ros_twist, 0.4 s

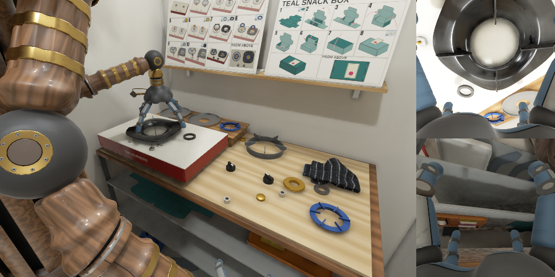R -53 -516 661, 53 -10 -84, 72 58 38, 195, tips 0 -110 179, 111 0 179, 0 109 179, -110 0 179. L 527 -132 961, 0 0 -100, 45 89 0, 195, tips 0 137 159, 138 0 162, 0 -138 162, -138 0 162. Base. Camera -374 -473 1362, 88 11 -47, 12 -99 -1

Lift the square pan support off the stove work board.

right_twist: {linear: {x: 0.001, y: -0.001, z: 0.092}, angular: {x: 0.01, y: 0.04, z: 0.02}}
right_gripper: {position: 0.174}
right_thumb: {thumb_x: 0.000, thumb_y: 0.033, thumb_z: 0.001}
right_index: {index_x: -0.036, index_y: 0.000, index_z: 0.000}
right_middle: {middle_x: 0.000, middle_y: -0.034, middle_z: -0.001}
right_ring: {ring_x: 0.036, ring_y: 0.000, ring_z: 0.000}
left_twist: {linear: {x: 0.008, y: 0.043, z: 0.005}, angular: {x: 0.01, y: 0.00, z: 0.10}}
left_gripper: {position: 0.195}
left_thumb: {thumb_x: 0.000, thumb_y: 0.000, thumb_z: 0.000}
left_index: {index_x: 0.000, index_y: 0.000, index_z: 0.000}
left_middle: {middle_x: 0.000, middle_y: 0.000, middle_z: 0.000}
left_ring: {ring_x: 0.000, ring_y: 0.000, ring_z: 0.000}
cmd_vel: {linear: {x: 0.000, y: 0.000}, angular: {z: 0.000}}
